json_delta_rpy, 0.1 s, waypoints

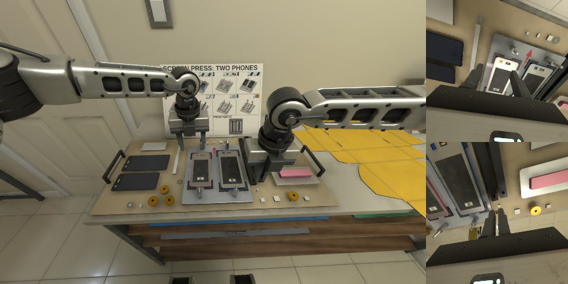R 354 -141 897, 0 0 -100, 0 -100 0, 7. L 476 55 903, 0 0 -100, 7 -100 0, 59. Base. Camera 124 -3 1230, 75 -2 -66, -3 -100 0

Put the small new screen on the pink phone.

{"right": {"position": {"x": 39.2, "y": 25.2, "z": 23.1}, "rotation": {"roll": -0.1, "pitch": 0.4, "yaw": -0.2}}, "left": {"position": {"x": -19.9, "y": 41.2, "z": 17.5}, "rotation": {"roll": 0.0, "pitch": 0.0, "yaw": 19.8}, "grip": 0.67}, "base": {"forward": -0.1, "left": 0.0, "turn_left": 0.0}}
